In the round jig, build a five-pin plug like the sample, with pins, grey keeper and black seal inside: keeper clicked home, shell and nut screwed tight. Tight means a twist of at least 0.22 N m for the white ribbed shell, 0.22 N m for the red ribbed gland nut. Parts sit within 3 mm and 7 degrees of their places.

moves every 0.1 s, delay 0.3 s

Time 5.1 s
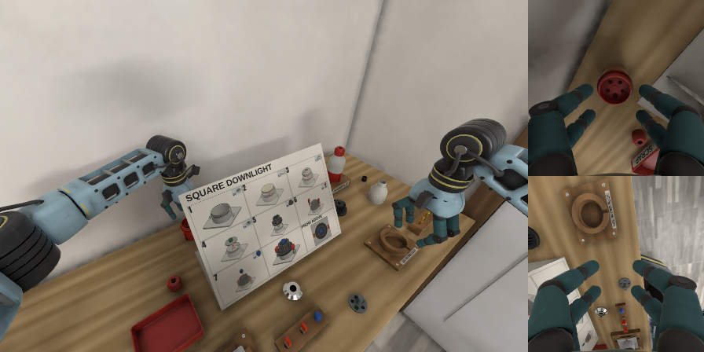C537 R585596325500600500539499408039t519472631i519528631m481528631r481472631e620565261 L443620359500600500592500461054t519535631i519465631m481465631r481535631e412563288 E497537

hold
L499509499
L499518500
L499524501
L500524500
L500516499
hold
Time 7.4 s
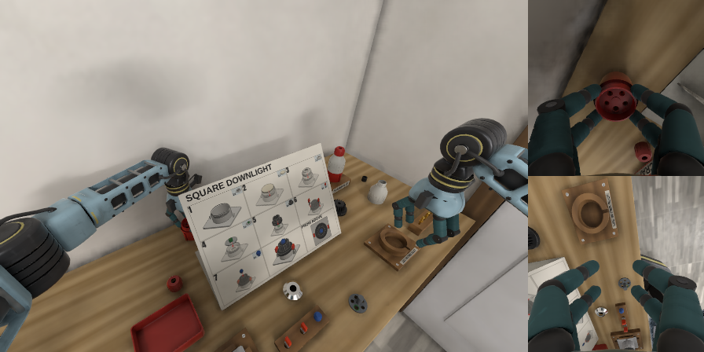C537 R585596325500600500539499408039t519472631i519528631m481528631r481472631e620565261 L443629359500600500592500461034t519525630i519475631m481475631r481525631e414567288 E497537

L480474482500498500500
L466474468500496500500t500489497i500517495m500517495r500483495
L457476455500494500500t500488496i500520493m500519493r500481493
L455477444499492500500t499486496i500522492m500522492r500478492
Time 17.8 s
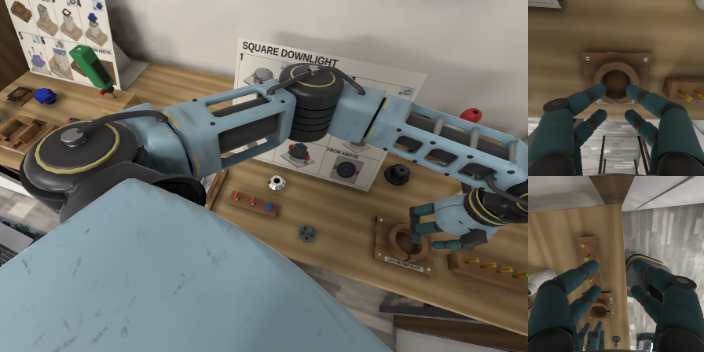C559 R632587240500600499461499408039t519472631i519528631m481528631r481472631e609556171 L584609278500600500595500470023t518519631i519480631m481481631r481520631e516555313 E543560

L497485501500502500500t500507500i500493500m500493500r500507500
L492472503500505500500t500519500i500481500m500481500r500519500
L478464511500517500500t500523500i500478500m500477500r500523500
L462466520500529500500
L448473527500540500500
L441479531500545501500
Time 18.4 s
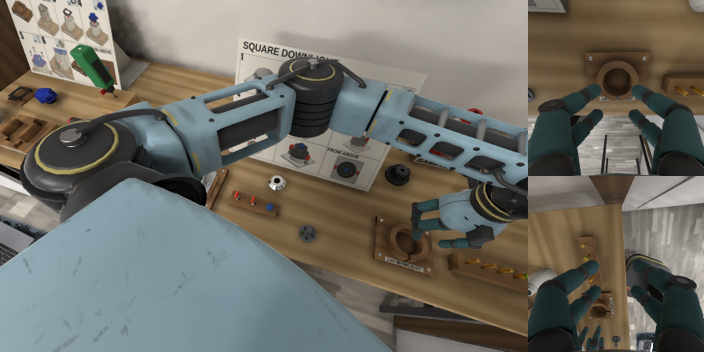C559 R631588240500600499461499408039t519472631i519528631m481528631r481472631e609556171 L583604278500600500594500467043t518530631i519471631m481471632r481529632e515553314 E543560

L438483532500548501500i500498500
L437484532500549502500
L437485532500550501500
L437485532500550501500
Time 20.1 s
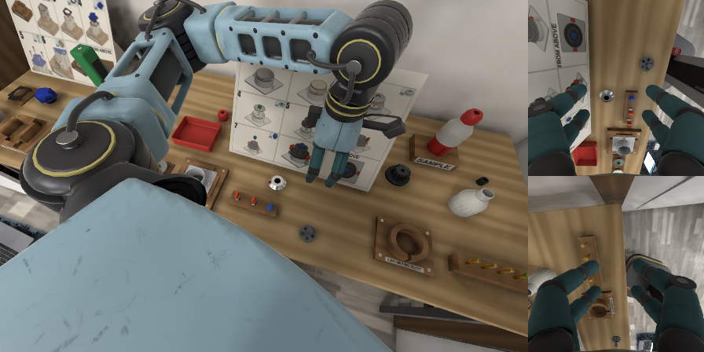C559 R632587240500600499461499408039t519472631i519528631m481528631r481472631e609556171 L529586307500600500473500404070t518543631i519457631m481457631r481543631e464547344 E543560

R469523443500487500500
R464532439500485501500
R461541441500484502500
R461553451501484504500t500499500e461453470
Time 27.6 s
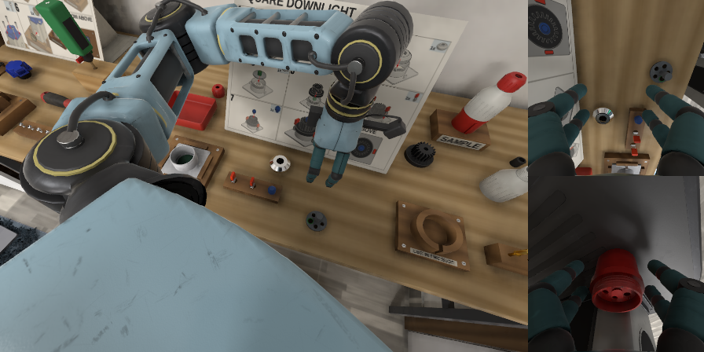C559 R506731199473596492529500404076t519454631i519546631m481546631r481454631e553612181 L530586308500600500473500404070t518543631i519457631m481457631r481543631e465548344 E543560

Rm500488500
Rt500512500i500489500m500488500r500512500
Rt500512500i500488500m500488500r500512500
Rt500511500i500488500m500488500r500512500
Rt500504499i500492499m500492499r500507499
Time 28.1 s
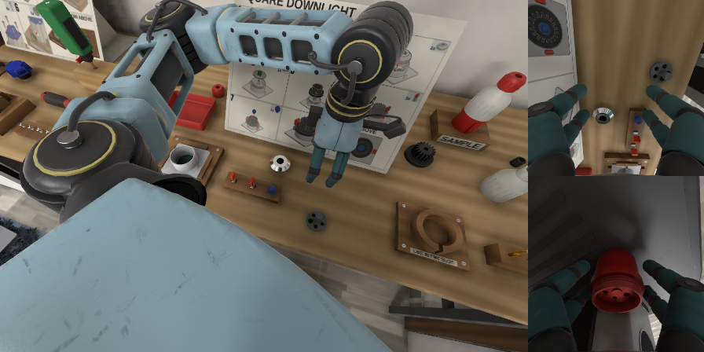C559 R506731199473596492529500404058t519463631i519538631m481538631r481463631e553612181 L530586308500600500473500404070t518543631i519457631m481457631r481543631e465548344 E543560

Rt500512496i500481495m500479494r500517495
Rt500520493i500470489m500467488r500528489
Rt500521493i500470488m500467488r500528489
Rr500526490
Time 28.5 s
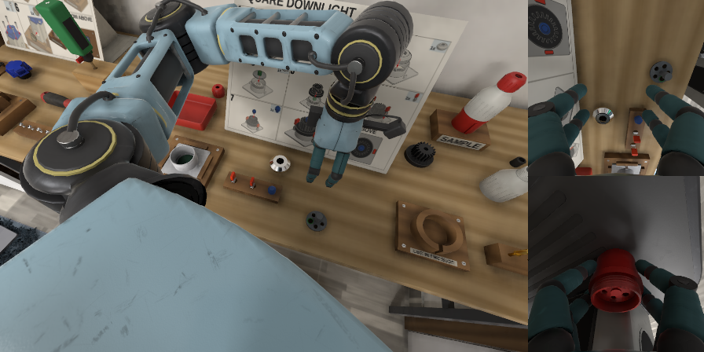C559 R506731199473596492529500404044t519470632i519530632m481532632r481472632e553612181 L530586308500600500473500404070t518543631i519457631m481457631r481543631e465548344 E543560

hold
hold
hold
hold
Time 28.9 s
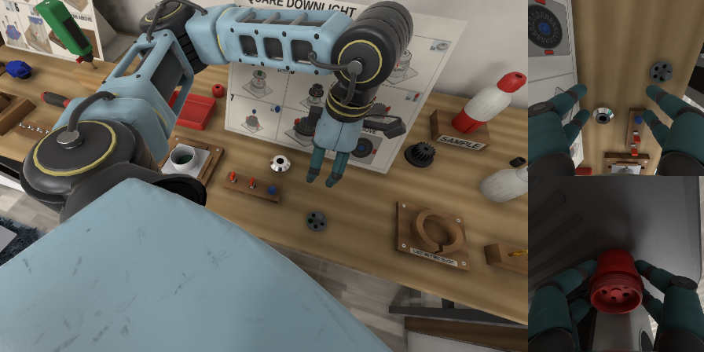C559 R506731199473596492529500404042t519471630i519529631m481530631r481475630e553612181 L530586308500600500473500404070t518543631i519457631m481457631r481543631e465548344 E543560

R500498500
R501496500
R504489501
R509481503
R518475505
R525472508
R529471510
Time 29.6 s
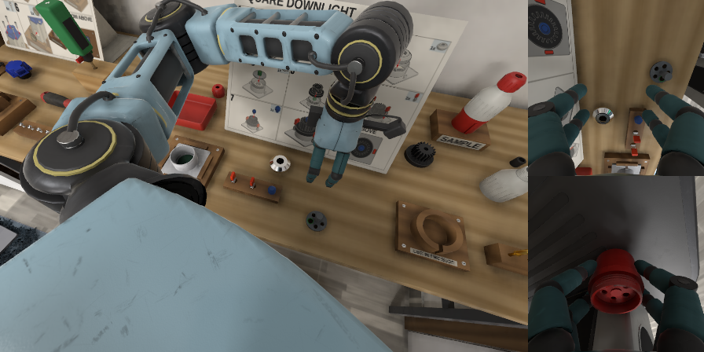C559 R507728199474596492529500404042t519471630i519529631m481530631r481475630e554612180 L530586308500600500473500404070t518543631i519457631m481457631r481543631e465548344 E543560

R531472510
R530474510
R526477508
R517484506
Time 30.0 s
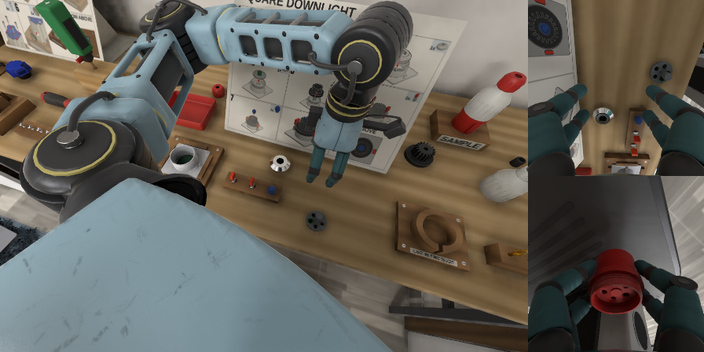C559 R515719202474596492529500404042t519471630i519529631m481530631r481475630e564608174 L530586308500600500473500404070t518543631i519457631m481457631r481543631e464548344 E543560

Rr501524492
hold
hold
hold
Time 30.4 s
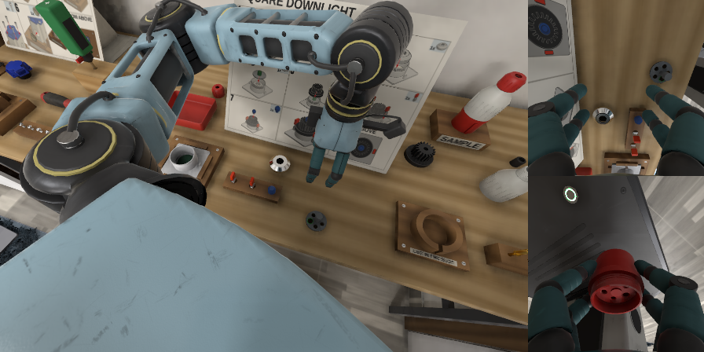C559 R523712205474596492529500404042t519471630i519529631m481530631r481475630e573604171 L530586308500600500473500404070t518543631i519457631m481457631r481543631e464548344 E543560

R500498499 L499498500
R500492499e503493503 L499492500e501493500
R500484499e503484503 L500484499e501484500
R500475500e502476502 L500475499e501475500
R500468500e502472499 L499468499e502470500
R500467500e502471498 L499467499e501470500
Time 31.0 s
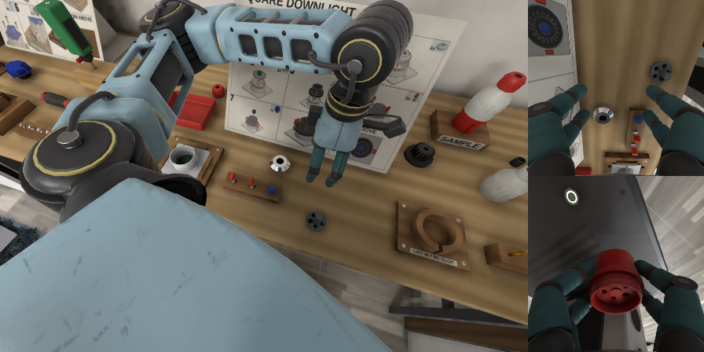C559 R523711204473596492529500404042t519471630i519529631m481530631r481475630e574603171 L529585308500600500473500404070t518543631i519457631m481457631r481543631e464548344 E543560

R500469500e501472499 L499469499e501472500
R499472500e500473500 L500471499e501473500
R499473500e500474501 L499473500e501473500
R499474499t499519495i501470489m501468488r501524492e500474501 L499474499e500474500
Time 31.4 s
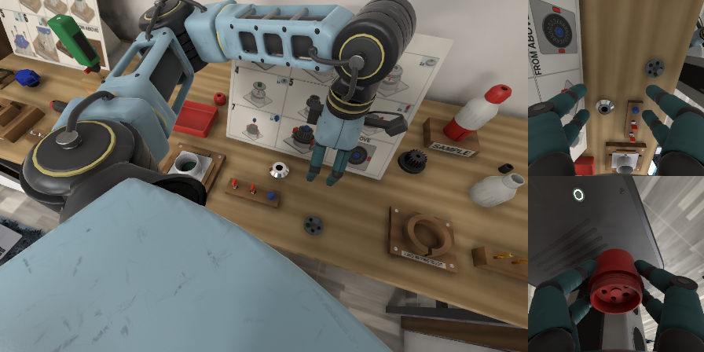C559 R523710205474596492529500404042t519471630i519529631m481530631r481475630e575603171 L529584308500600500473500404070t518543631i519457631m481457631r481543631e465547344 E543560

R500475499e499474501 L499476499e500474500
R500480499i501470489m501468488r501524492e497476503 L499480499e500476500
R500487500i501471489m501469488r501524492e497484503 L500487499e500484500
Ri501471489m501469488r501524492
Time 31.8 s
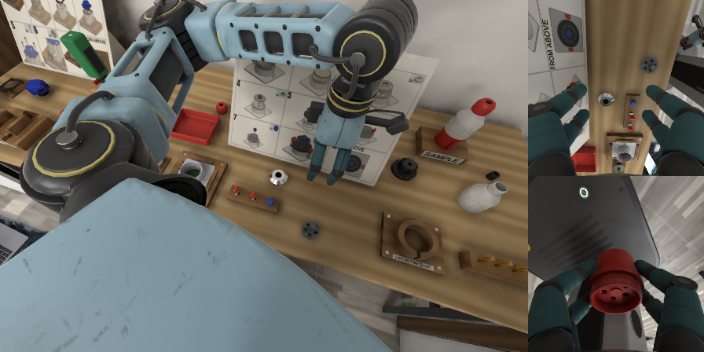C559 R523710205473596492529500404042t519471630i519529631m481530631r481475630e575603171 L529584308500600500473500404070t518543631i519457631m481457631r481543631e465547344 E543560

Ri501471489m501469488r501524492
Ri501471489m501469488r501524492 L499498500
Ri501471489m501469488r501524492
Ri501471489m501469488r501524492
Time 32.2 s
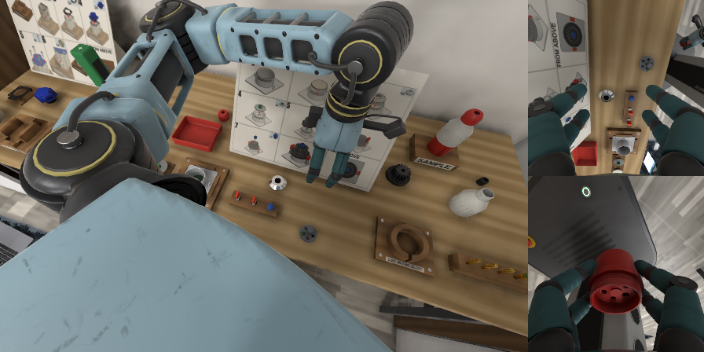C559 R523712205473596492529500404042t519471630i519529631m481530631r481475630e575603172 L530586307500600500473500404070t518543631i519457631m481457631r481543631e465548344 E543560

Ri501471489m501469488r501524492
R504496500i501471489m501469488r501524492 L497500502500495500500t500490500i500509500m500509500r500491500
R516487500500501500500i501471489m501469488r501524492 L490502507500484500500t500487500i500512500m500511500r500488500
R531476501i501471489m501469488r501524492 L481504513500470500500t500488500m500511500
R544466501500502500500i501471489m501469488r502524492 L472506520500455500500t500490500i500511500m500512500r500488500
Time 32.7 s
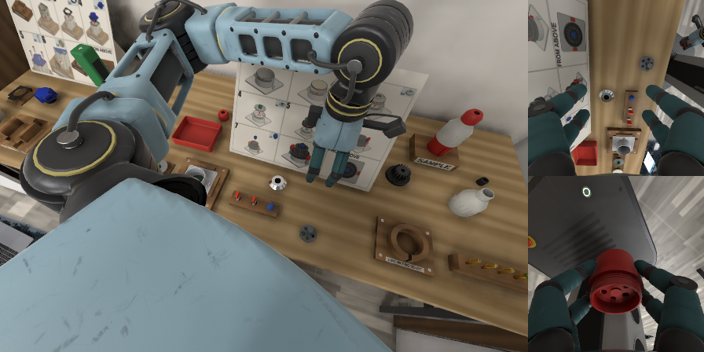C559 R523712205473596492529500404042t519471630i519528631m481530631r481475630e575603171 L529586308500600500473500404070t518543631i519457631m481457631r481543631e464548344 E543560

R552460502500503500500i501471489m501469488r502524492 L465508525500444501500t500496500i500506499m500506499r500494499
R556456502499503500500i502471489m502469488r502524492 L461509528500438501500i500503500m500503500r500498500
R558455502500503500500i502471488m502469488r502524492 L460509529500436501500t500496500i500506499m500506499r500494499
R558455502500503500500i502471488m502469488r502524492 L460508529501436501500t500490497i500515496m500515496r500485496
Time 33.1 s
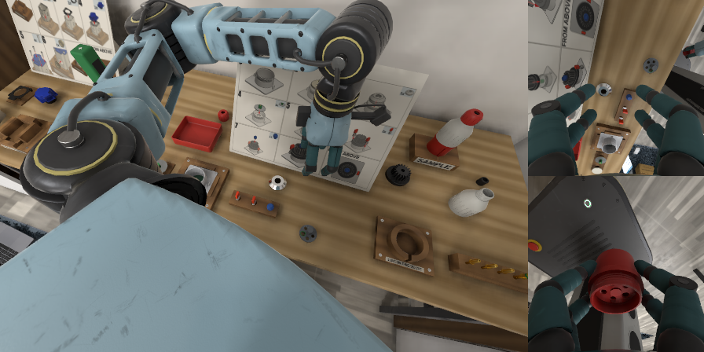C559 R531705205473596493527500404042t519471630i519528631m481530631r481475630e581598168 L524587311501600500502500400046t518530631i519469631m481468631r481532631e457548344 E543560

R558455502500503500500i502471488m502469488r502524492 L459508529501436501500t500498500i500503500m500503500r500497500
R558455502500503500500i502471489m502469488r502524492 L457508529501436501500i500498501m500498501r500502501
R558455502499503501500i502471489m502469488r502524492 L453509529500435501500m500494502r500506502
R558455502499503501500i502471489m502470488r502524492 L450508528500435501500
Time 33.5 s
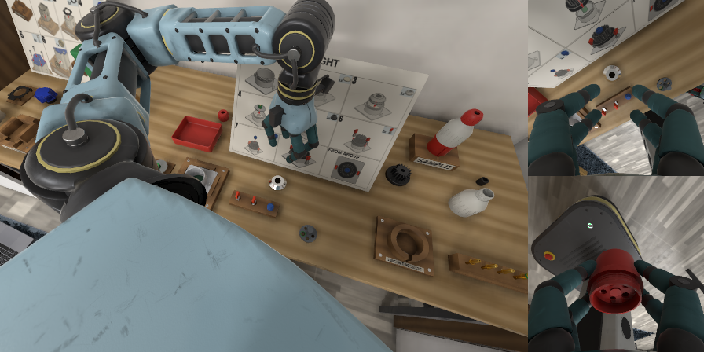C559 R551690205474596493524500403042t519471630i519528631m481530631r481475630e593584162 L512590321500600499569499427033t518525631i519476630m481476631r481524630e439548340 E543560

R558453502500503501500t499520494i502471489m502470488r502524492 L445508527500435501500i500498500
R557451502500503500500i502471489m502470488r502524492 L441508526501436501500
R555447502500503500500i502471489m502470489r502524492 L438508525501436501500e454486451
R552444503500503500500i502471489m502470489r502523492 L437508525501436501500e460489450
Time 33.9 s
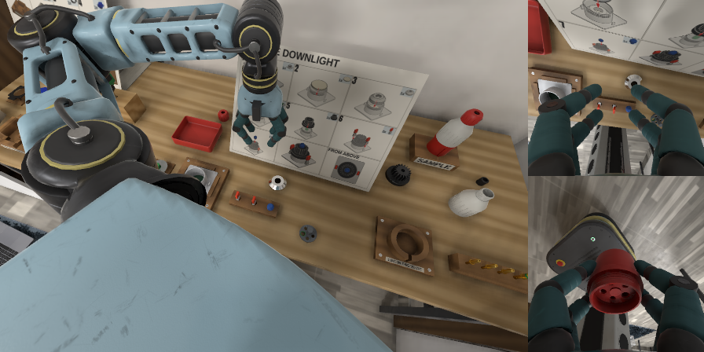C559 R570675206473596494520499402042t519470630i519528631m481529631r481475630e599568157 L497593332500600499600500495035t518525631i519475631m481475631r481525631e421546331 E543560

R548440503500503500500i502471489m502470489r502523492 L438508526501436501500
R543437503500504500500i502471489m502470489r502523492 L441510530501436501500
R538434504i502471489m502470489r502523492 L449512536500436501500
R533432504500503501500i502471489m502470489r502523492 L462516546501437501500
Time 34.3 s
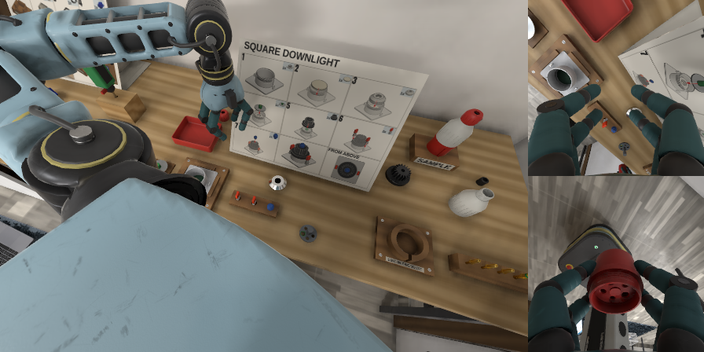C559 R589658207473596495517500401042t519470630i519528631m481529631r481475630e600554153 L477596341500600499576500565036t518525631i519474631m481474631r481525631e405541315 E543560

R529430505500503501500i502471489m502470489r502523492 L477521555501441501500
R526428507500503501500i502471489m502470489r502523492 L493525561501448501500
R522429514500503501500i502471489m502470489r502523492 L507529562501459500500
R516434526500503501500i502471489m502470489r502523492 L518532557501472500500
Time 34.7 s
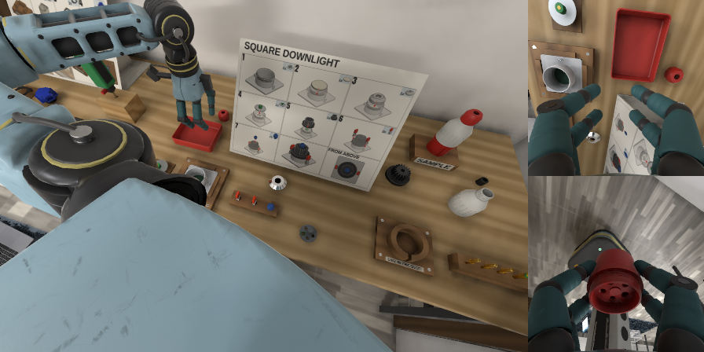C559 R603637208474596496513500401042t519470630i519528631m481529631r481475630e598543149 L459600353500600499511501599036t518526631i519474631m481474631r481526631e399538306 E543560

R510443540500504501500i502471489m502470489r502523492 L525533549501484500500
R502458555500504501500i502471489m502470489r502523492 L526530539
R494472565500504501500i502471489m502470489r502523493 L522523528
R487485571i502471489m502470489r502522493e532548558 L515514515
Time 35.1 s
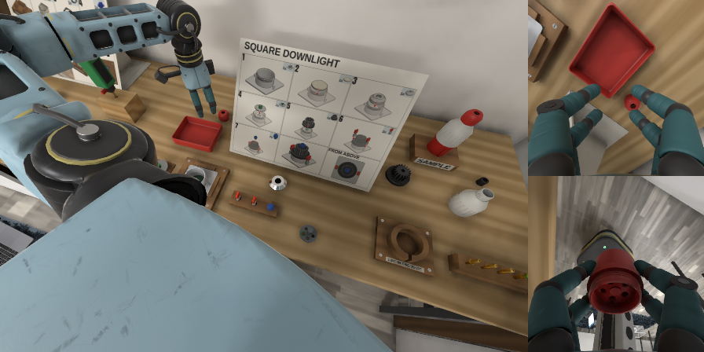C559 R611613213473596497509500400042t519470630i519528631m481529630r481475630e596538147 L459609373500600499459501591036t518526631i519474631m481474631r481526631e407542319 E543560

R480494572500503500500i502471489m502470489r502522493e527542563 L508506505502501500500
R473499571500503500500i502471489m502470489r502522493
R466503568500503500500i502471489m502470489r502522493
R459507564501503500500i502471489m502470489r502522493
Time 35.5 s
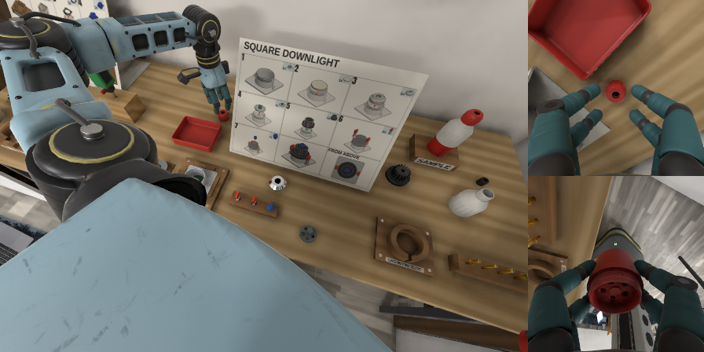C559 R610602232472596498505500400042t519470630i519528631m481529630r481475630e605552160 L465618384500600499453501588036t518526631i519474631m481474631r481526631e416547328 E543560

R453511559i502471489m502471489r502522493
R448513552501502499500i502471489m502471489r502522493
R444515547501502500500i502471489m502471489r502522493 L500499499
R443516543501502500500i502471489m502471489r502522493
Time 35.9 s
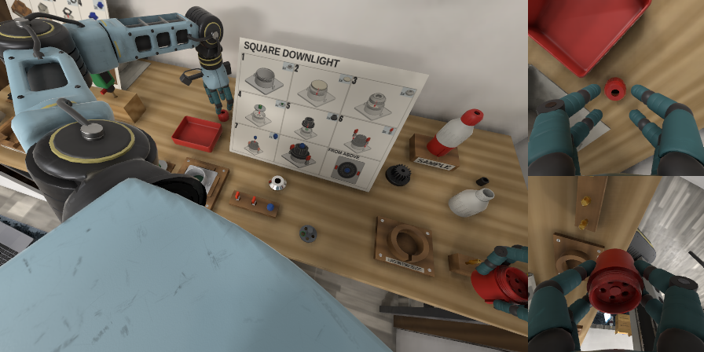C559 R600602256472596498502499400042t519470630i519528631m481529630r481475630e611563182 L466618384500600500454500589036t518526631i519474631m481474631r481526631e417547328 E543560

R443517540i502471489m502471489r503522493
R443517539i502471489m502471489r503522493
R443518538501502500500i502471488m502471489r503522492
R444520537i502471488m502471489r503522492
